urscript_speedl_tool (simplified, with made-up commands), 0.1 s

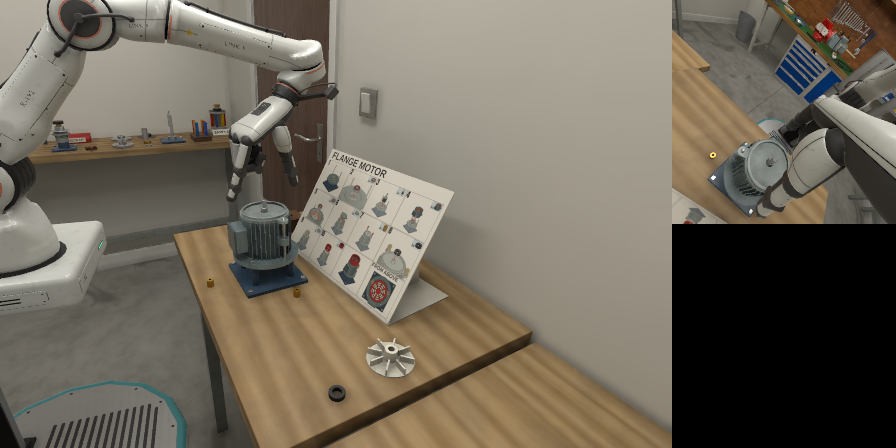R -154 281 821, 1 100 0, -75 1 -66, 98, tips 21 -16 175, 21 145 177, 9 62 107, -14 57 94, -30 55 85. Base. Camera 512, 1 41 91, 100 -3 0

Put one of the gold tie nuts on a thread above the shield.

speedl(in_tool([0.041, -0.002, -0.053, -0.01, 0.00, -0.17]), a=5)
rq_move(80)
set_thumb([0.001, 0.033, 0.007])
set_index([0.001, -0.077, 0.020])
set_middle([0.000, 0.000, 0.000])
set_ring([0.000, 0.000, 0.000])
set_little([0.000, 0.000, 0.000])
set_base([0.000, 0.000, 0.00])
